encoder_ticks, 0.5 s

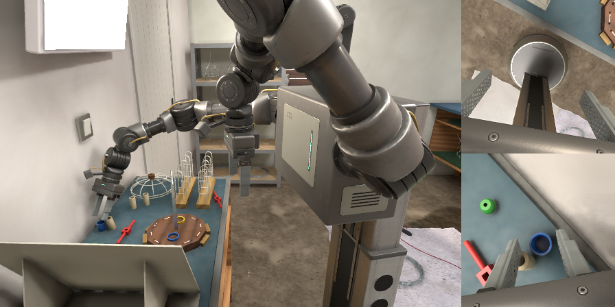R joints 84 31 -105 53 -43 18 -107, 734 -294 897, 34 37 -86, 72 -69 -1, 45. L joints 137 12 -98 136 -55 33 -139, 308 72 1160, 0 0 -100, 0 -100 0, 110. Torso joints 769. Base. Camera 441 682 1451, -17 -92 -34, -98 19 -1
3003,2403,854,2648,1554,2247,832,45,3610,2183,933,3594,1418,2420,467,110,769,0,0,2048

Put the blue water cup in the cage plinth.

2971,2385,845,2611,1581,2254,818,45,3611,2184,934,3594,1418,2421,468,110,768,0,0,2048
